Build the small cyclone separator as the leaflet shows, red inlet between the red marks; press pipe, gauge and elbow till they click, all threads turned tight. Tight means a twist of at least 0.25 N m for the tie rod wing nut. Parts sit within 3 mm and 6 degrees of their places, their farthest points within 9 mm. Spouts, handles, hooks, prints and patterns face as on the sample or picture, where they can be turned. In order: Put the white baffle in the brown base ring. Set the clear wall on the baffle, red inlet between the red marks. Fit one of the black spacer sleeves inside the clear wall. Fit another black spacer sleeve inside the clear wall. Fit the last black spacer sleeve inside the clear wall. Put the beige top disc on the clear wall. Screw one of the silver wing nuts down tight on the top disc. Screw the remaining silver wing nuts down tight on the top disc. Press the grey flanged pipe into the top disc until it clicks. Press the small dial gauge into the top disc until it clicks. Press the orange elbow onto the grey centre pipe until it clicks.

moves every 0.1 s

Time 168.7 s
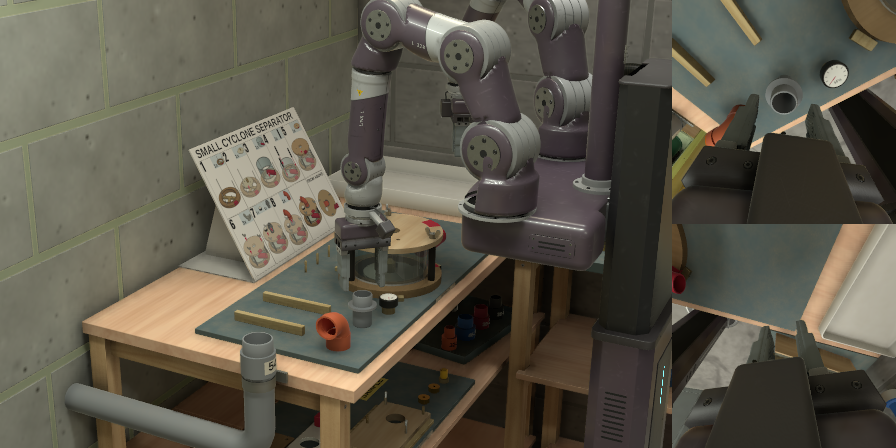C520 R571671835501600500501500600030e591560792 L511699710500600500597500526060e523573701

L501503499
L501508498500499500500
L501512498
L501514499
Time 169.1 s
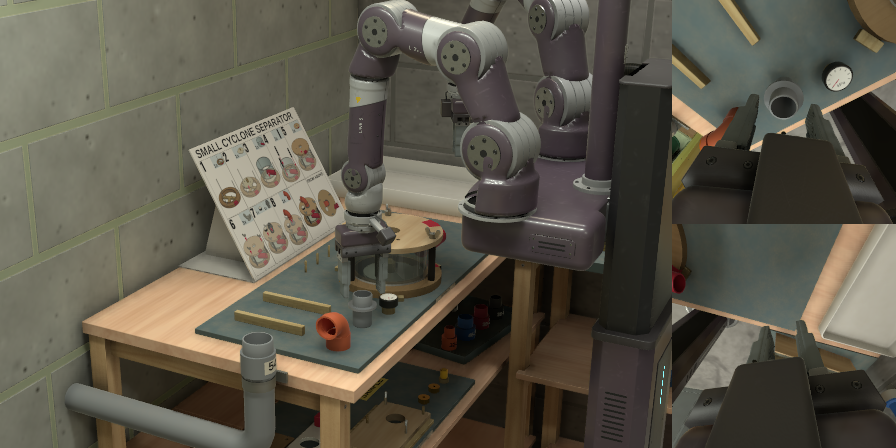C520 R571671835501600500501500600030e591560792 L511703710500600500596500527060e521576702

Re500501500 L501514499e491512507
L500509499e493509505
L500505499e497505501
L500503499e500503500
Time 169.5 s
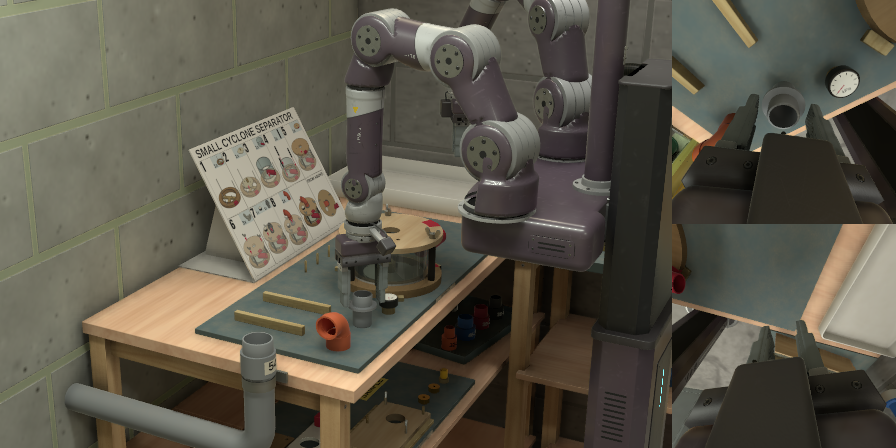C520 R571671835501600500501500600030e591561792 L511707710500600500596500527060e519580704

Le500502500
hold
hold
L501500499500500500460
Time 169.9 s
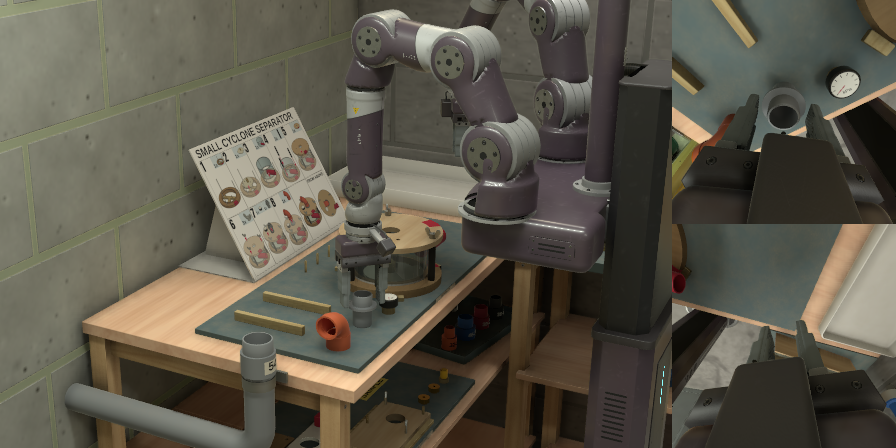C520 R571671835501600500501500600030e591561792 L511707710500600500596500526060e519580704

L501500499500500500460
L500499499500500500460
L500499499500500500490
L501499499500500500490
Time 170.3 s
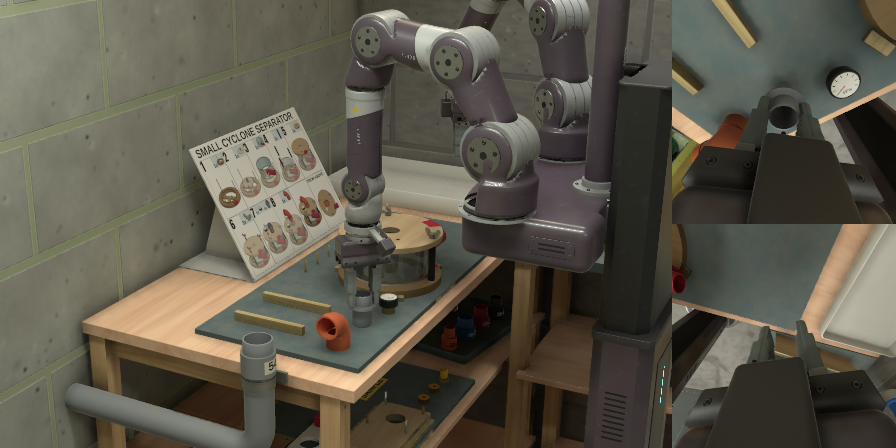C520 R571671835501600500501500600030e591561792 L511707710500600500596500527036e519580704

L501499499500500500490
hold
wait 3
L501493499
L501484500
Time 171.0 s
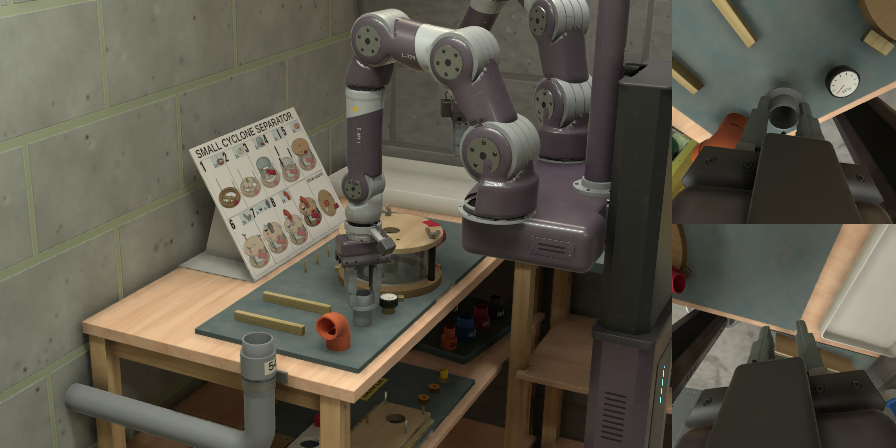C520 R571671835501600500501500600030e591561792 L511706710500600500596500526036e519579704

L502472504500501500500
L503461509500503500500
L506457518500505500500
L509458527500508499500
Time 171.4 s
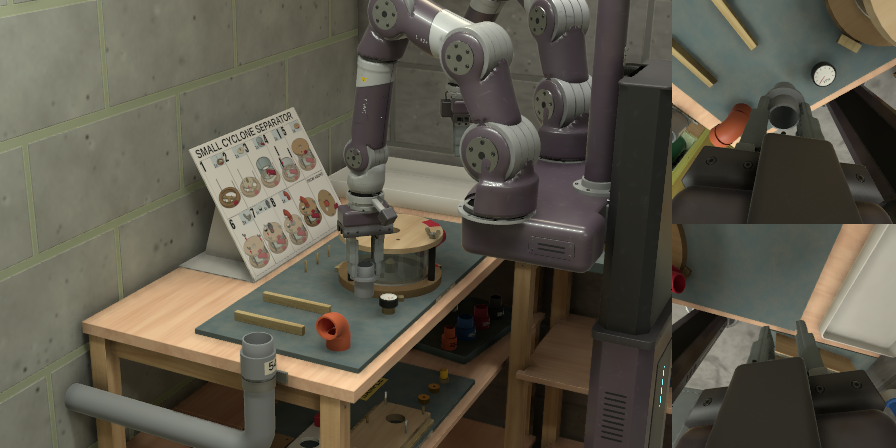C520 R571671834501600500501500600030e591561792 L512694713500600500597500524036e527567702

L511461534500510499500
L512465539500511499500
L513472543501512499500
L513478546501513499500
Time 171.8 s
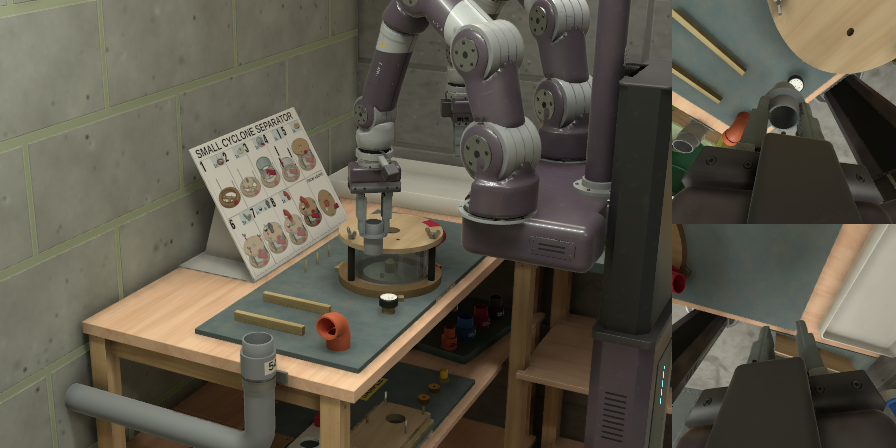C520 R571671835501600500501500600030e591561792 L516678728500600499600501509036e538559703

L514486548501514499500
L515493550501514499500
L515497550501514499500
L515499548501513500500
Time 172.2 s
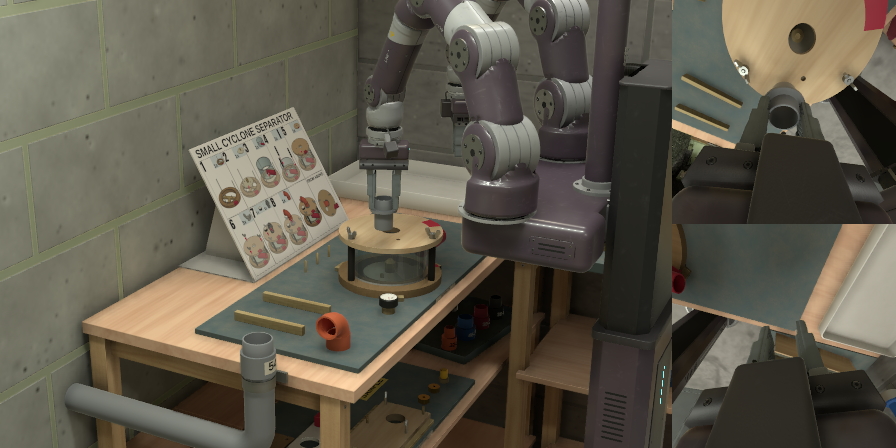C520 R571671835501600500501500600030e591561792 L523673752500600499599500487036e543562713

L512503541501511500500
L510507532501509500500
L506509519501506500500
L503509508
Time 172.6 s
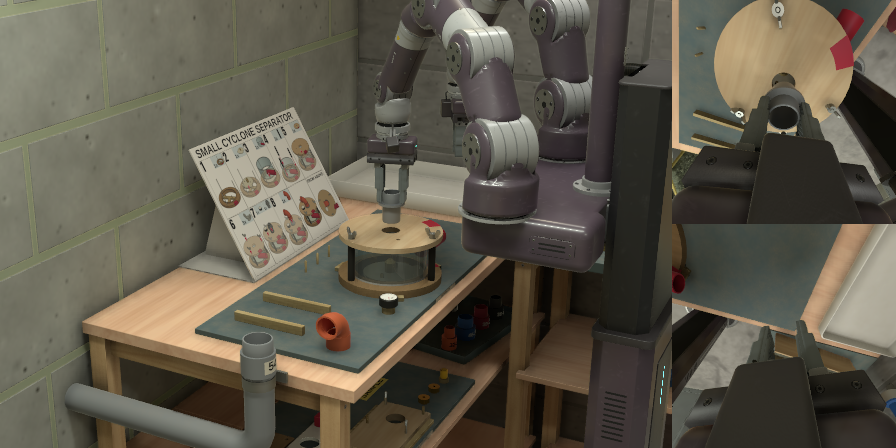C520 R571671835501600500501500600030e591561792 L527675765500600499597500474036e545568721

L501506502
hold
hold
hold
L500503498
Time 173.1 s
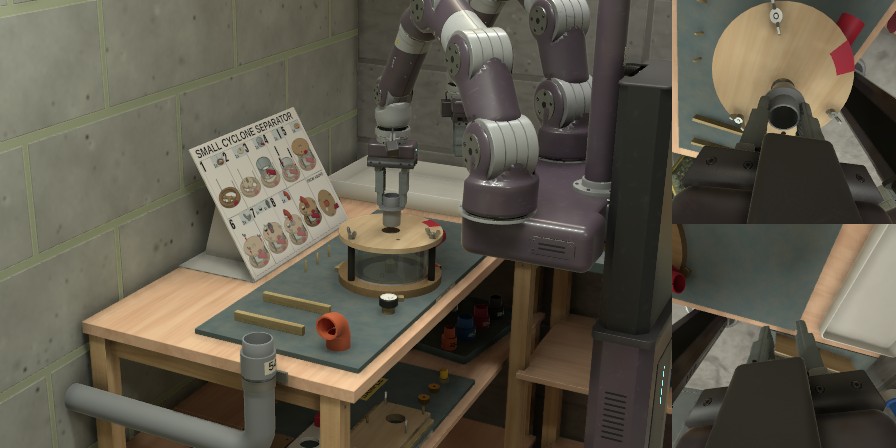C520 R571671835501600500501500600030e591561792 L527677767500600500596500473036e545569722

L500507498
L500507499
L500505499
L500504498
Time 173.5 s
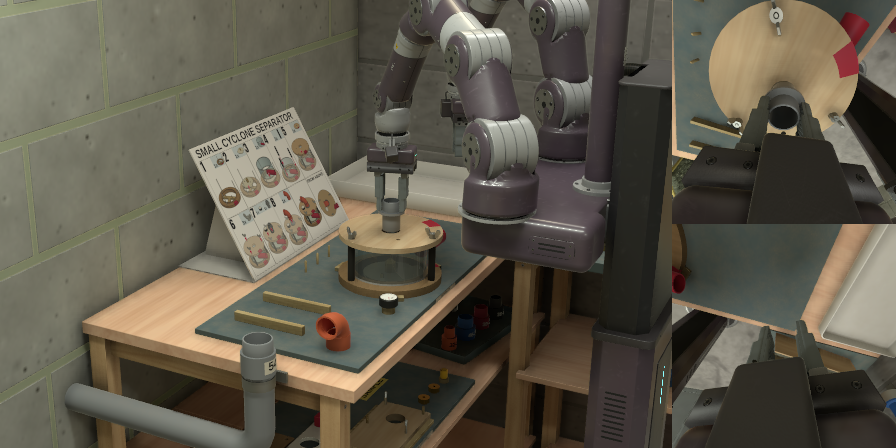C520 R571671835501600500501500600030e591561792 L527680767500600499596500473036e544571723

L500503498
hold
L501500499
hold
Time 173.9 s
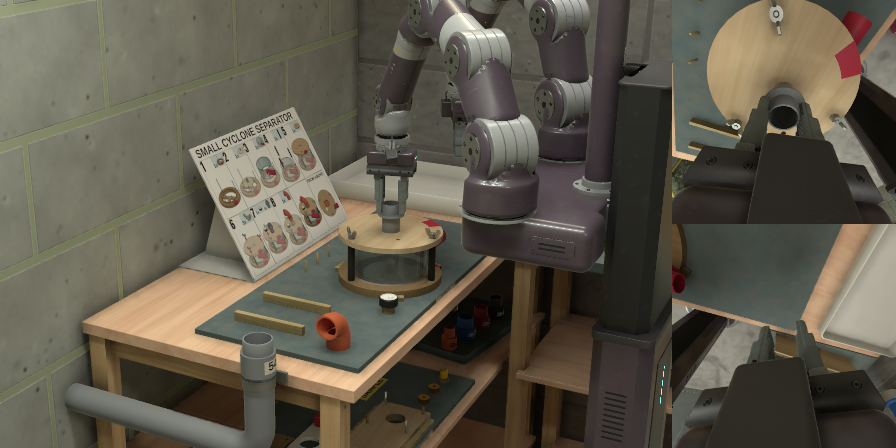C520 R571671835501600500501500600030e591561792 L527681767500600499596500473036e544572724

hold
L500504499
L500510499
L500514499
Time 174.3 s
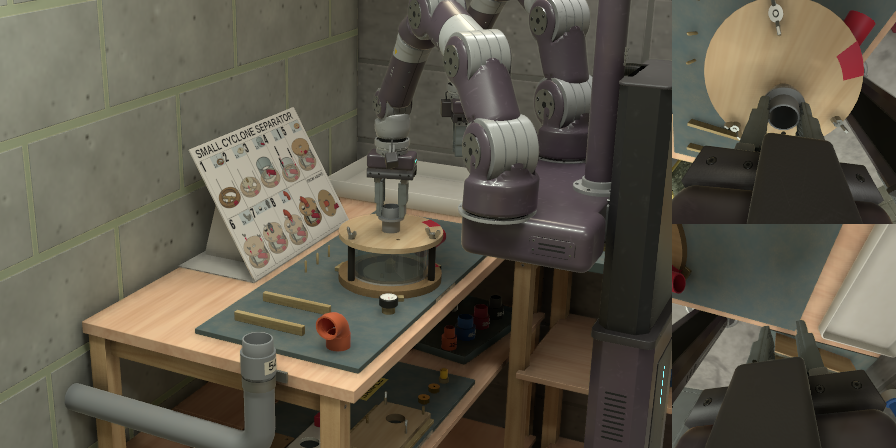C520 R571671835501600500501500600030e591561792 L527684767500600499596500473036e543573725

L500515499
L501513499
L501510499501500500500
L501508498
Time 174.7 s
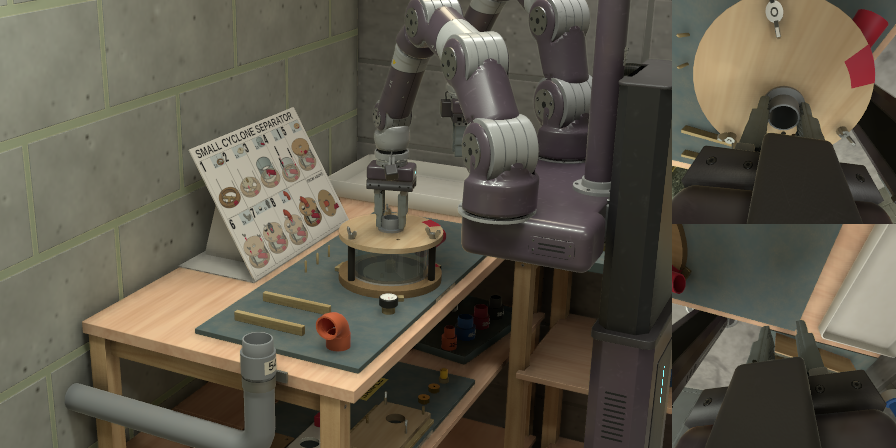C520 R571671835501600500501500600030e591561792 L527689767500600499596500473036e543577727

L500508499
L500511499
L500513499
hold
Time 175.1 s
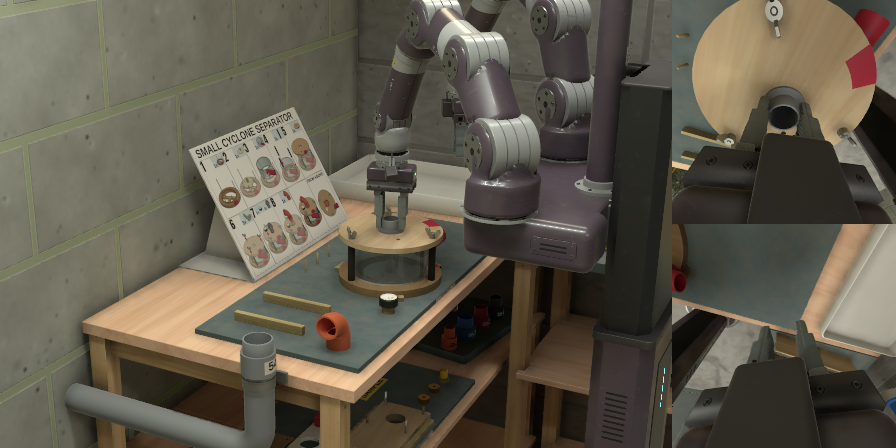C520 R572670834501600500501500600030e591561792 L527690767500600500596500473036e542577727

hold
L501510499
L501506499
L501502499
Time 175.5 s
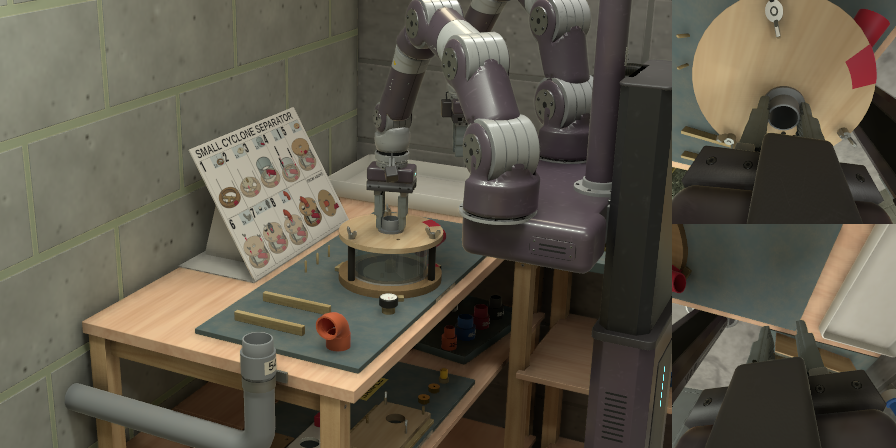C520 R571671834501600500501500600030e591561792 L527690767500600500596500473036e542577727

L501499499
L501498499
hold
hold
L501498499500500499514
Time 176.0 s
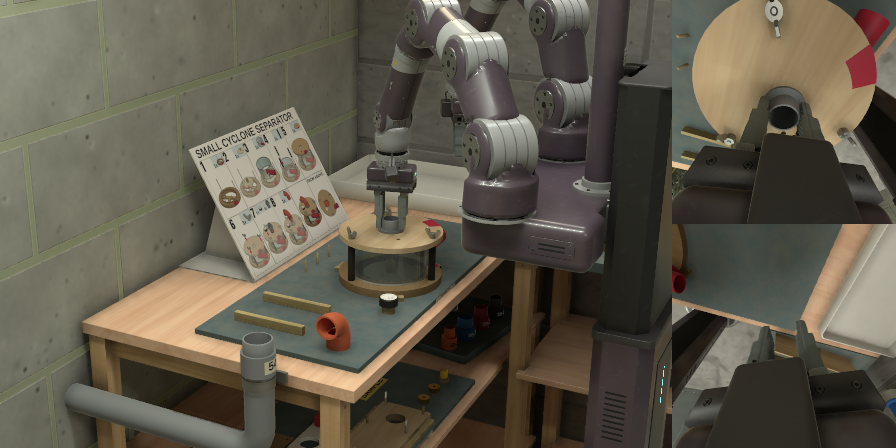C520 R571670835501600500501500600030e591561792 L527690767500600500596500473036e543577727

hold
hold
L500499498
L500495498
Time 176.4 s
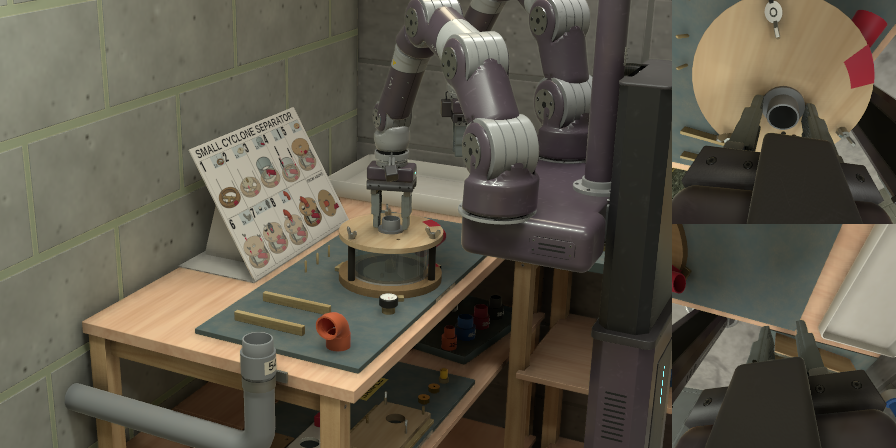C520 R571671835501600500501500600030e591561792 L527689767501600500596500473050e542577727

L500488498
L500480496
L500471492500499500500
L500474484500498500510
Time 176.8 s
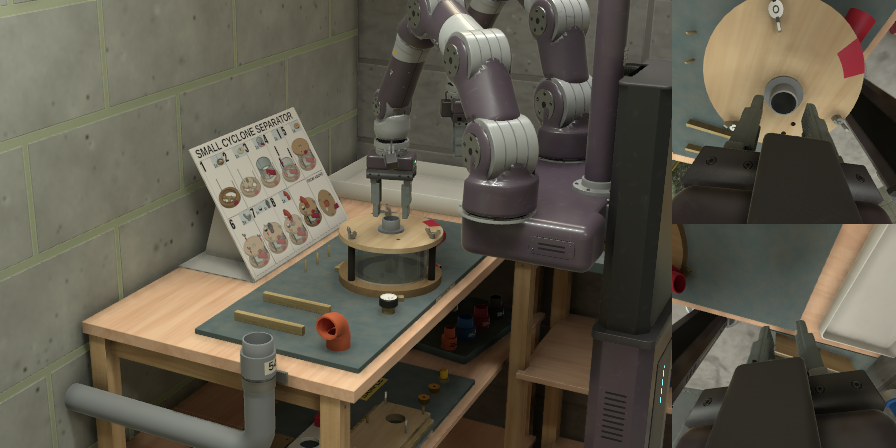C520 R571671835501600500501500600030e591561792 L527681766500600500597500474050e543571723

L500487473499496500500
L498500462499493500500
L497508453500491500500
L497514447500490500500
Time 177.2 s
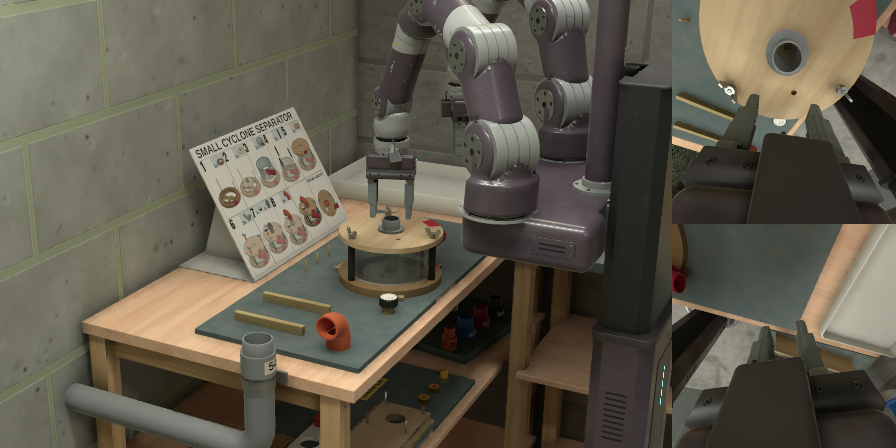C520 R571671835501600500501500600030e591561792 L526680751501600500599500483060e543565715

L498519446499490500500
L498527452499491501500
L498536460500493501500
L499540469500495500500
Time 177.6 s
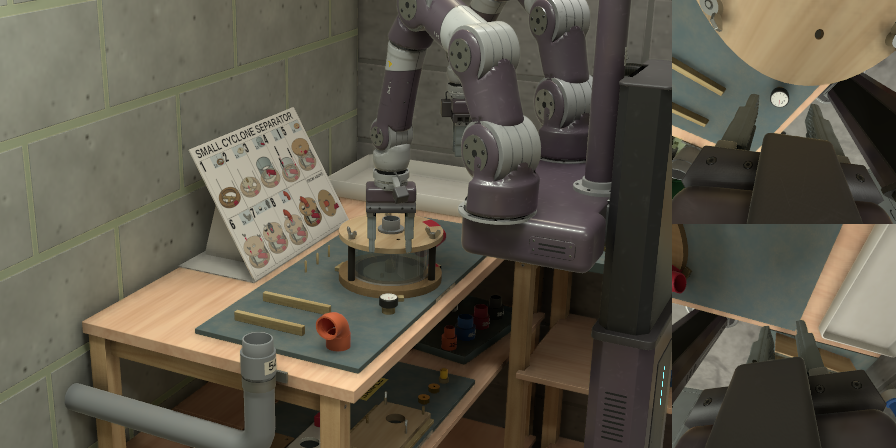C520 R571670834501600500501500600030e591561792 L525691731500600501600500496060e537568711

L499538478499496500500
L499530486
L500520492500499501500
L501510496
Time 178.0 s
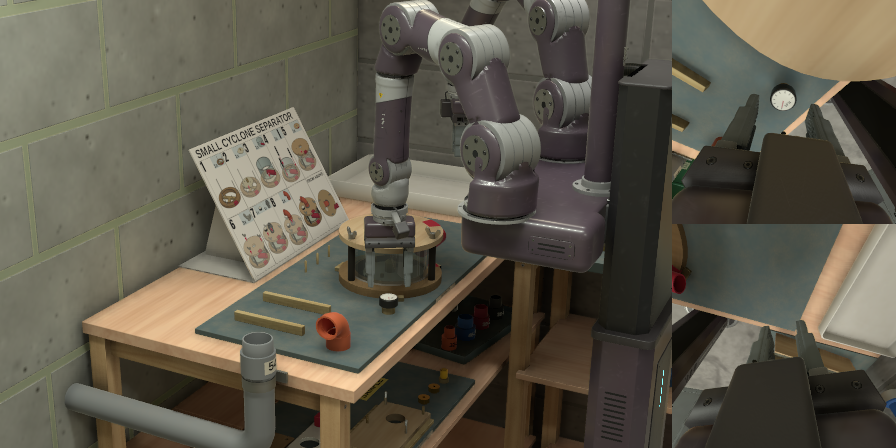C520 R571671835501600500501500600030e591561792 L524704725501600500600499499060e531578715

L501504498
hold
hold
hold
